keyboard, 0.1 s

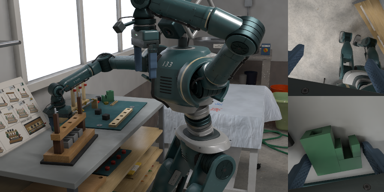R -423 597 1612, 3 99 12, -97 0 25, 90. L -1 194 1007, 0 100 0, -34 0 94, 110. Base. Camera 613, -1 26 97, 100 2 0

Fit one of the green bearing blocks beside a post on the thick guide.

R> i2 l1
